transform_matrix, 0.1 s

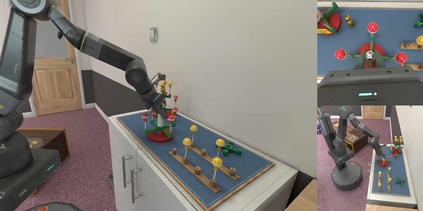R 621 211 113, 38 38 -84, 72 -70 1, 26. Base. Camera 679 -455 378, -10 94 -32, 99 11 2
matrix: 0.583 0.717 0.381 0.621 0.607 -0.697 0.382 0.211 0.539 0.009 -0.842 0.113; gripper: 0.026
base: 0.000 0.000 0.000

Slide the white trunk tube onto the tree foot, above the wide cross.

matrix: 0.583 0.717 0.382 0.621 0.607 -0.697 0.382 0.211 0.540 0.009 -0.842 0.112; gripper: 0.044
